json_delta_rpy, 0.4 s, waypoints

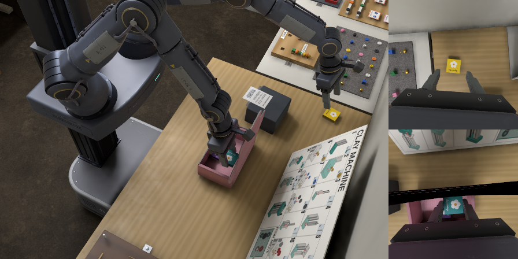R 520 -100 866, 24 0 -97, 0 -100 0, 45. L 733 266 862, 33 -6 -94, -17 -99 0, 64. Base. Camera 704 -685 1896, -26 50 -83, 89 46 0

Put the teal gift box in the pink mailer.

{"right": {"position": {"x": 8.1, "y": 0.5, "z": -49.3}, "rotation": {"roll": 0.0, "pitch": -0.1, "yaw": -0.4}, "grip": 0.38}, "left": {"position": {"x": 14.1, "y": -4.9, "z": -48.1}, "rotation": {"roll": 0.0, "pitch": 0.5, "yaw": 0.6}}, "base": {"forward": 0.6, "left": 0.6, "turn_left": 0.0}}
